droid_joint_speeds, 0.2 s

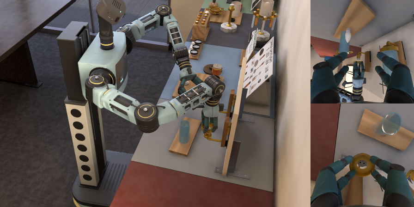R joints 85 33 -73 76 82 -103 -60, 556 -187 934, -1 0 -100, -21 98 0, 36, tips 20 -28 130, 19 24 130, -19 28 131, -19 -24 130. L joints 111 55 -120 126 -102 20 107, 467 32 942, 39 -71 -58, 88 48 0, 65, tips 19 41 131, 19 -41 131, -19 -41 131, -19 40 131. Torso joints 619. Base. Camera 526 -1338 1950, -14 77 -62, 98 18 0

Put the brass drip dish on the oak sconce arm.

[-0.01, -0.01, 0.00, 0.00, -0.01, 0.02, 0.01, 0.81, 0.000, 0.000, 0.000, 0.000, 0.000, 0.000, 0.000, 0.000, 0.000, 0.000, 0.000, 0.000, -0.51, -0.69, 0.53, -0.18, -1.00, 0.41, 1.13, 0.41, 0.000, 0.000, 0.000, 0.000, 0.000, 0.000, 0.000, 0.000, 0.000, 0.000, 0.000, 0.000, 0.001, 0.000, 0.000, 0.00]
